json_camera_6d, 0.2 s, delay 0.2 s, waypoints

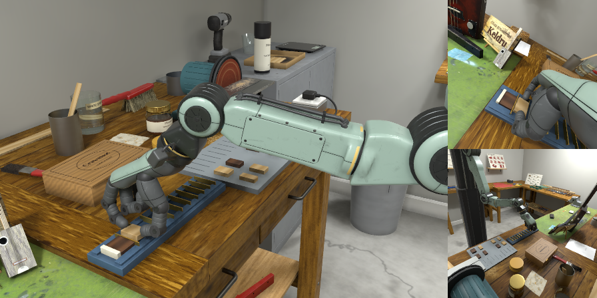R -155 145 746, -5 97 25, -85 -17 49, 18, tips 23 30 130, 23 81 131, 8 54 76, -13 52 67. Base. Camera 463, -2 -91 -41
{"arm": {"position": [-0.155, 0.145, 0.746], "rotation": [-0.516, 0.189, -0.835, -0.855, -0.171, 0.490], "gripper": 0.018, "thumb": [0.023, 0.030, 0.130], "index": [0.023, 0.081, 0.131], "middle": [0.008, 0.054, 0.076], "ring": [-0.013, 0.052, 0.067]}, "base": [0.000, 0.000, 0.000]}

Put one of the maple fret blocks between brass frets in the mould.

{"arm": {"position": [-0.157, 0.149, 0.749], "rotation": [-0.518, 0.250, -0.818, -0.855, -0.131, 0.501], "gripper": 0.003, "thumb": [0.023, 0.039, 0.126], "index": [0.024, 0.072, 0.127], "middle": [0.008, 0.054, 0.076], "ring": [-0.013, 0.052, 0.067]}, "base": [0.000, 0.000, 0.000]}
